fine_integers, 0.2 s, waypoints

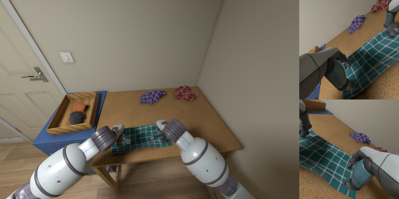R 552 -120 846, -1 0 -100, 100 6 -1, 50, tips 21 23 153, 30 93 155, 6 93 154. L 544 131 844, -1 0 -100, -100 5 1, 50, tips 21 -23 153, 30 -93 155, 6 -93 154. Base. Head -6 41. Camera 165 -8 1507, 75 -8 -66, -10 -99 0
55237,-12021,84598,-21534,-22803,134,5018,2125,2252,15323,2954,9314,15465,604,9306,15440,54422,13146,84432,21630,-22682,-146,4985,2136,-2267,15335,2970,-9296,15453,589,-9287,15440,0,0,0,-1009,7203

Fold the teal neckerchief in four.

55136,-12012,83698,-21540,-22798,144,5033,2083,2228,15323,2958,9317,15462,597,9376,15445,54125,13184,83632,21608,-22658,-106,4963,2161,-2292,15336,2969,-9309,15452,583,-9323,15446,-7,-2,3,-1017,7204
